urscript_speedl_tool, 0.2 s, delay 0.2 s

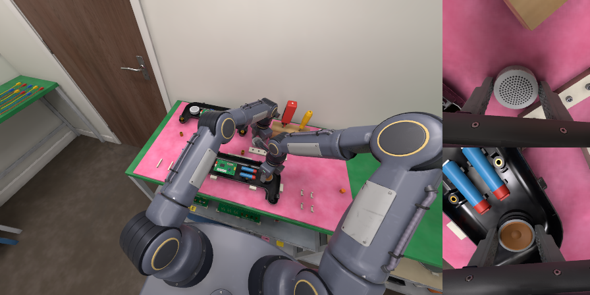R 204 669 353, 0 100 0, 72 0 69, 50. L 194 688 564, 0 100 0, 48 0 -88, 62. Base. Camera 716, 0 80 61, 100 0 0

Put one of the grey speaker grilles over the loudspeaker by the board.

speedl(in_tool([0.001, 0.003, -0.014, 0.00, 0.00, 0.00]), a=5) # right
rq_move(106) # right
speedl(in_tool([0.002, 0.000, -0.007, 0.00, 0.00, 0.00]), a=5) # left
rq_move(147) # left
set_base([0.000, 0.000, 0.00])
